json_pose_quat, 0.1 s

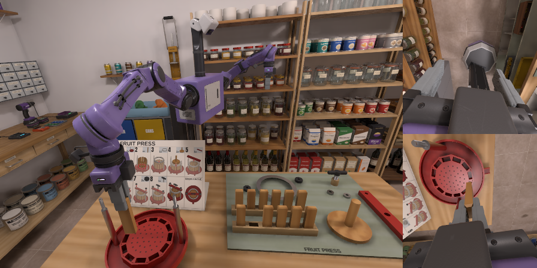R 265 -798 288, 0 0 -100, 47 -88 0, 13. L 375 320 381, 0 0 -100, 22 -97 0, 94. Base. Camera 642 -1009 625, -48 78 -40, 87 49 -7
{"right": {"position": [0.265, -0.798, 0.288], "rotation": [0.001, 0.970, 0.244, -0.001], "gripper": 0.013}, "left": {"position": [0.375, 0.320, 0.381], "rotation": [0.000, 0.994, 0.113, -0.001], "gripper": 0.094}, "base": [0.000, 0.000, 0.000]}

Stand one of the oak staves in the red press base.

{"right": {"position": [0.266, -0.798, 0.282], "gripper": 0.000}, "left": {"position": [0.375, 0.320, 0.382]}}
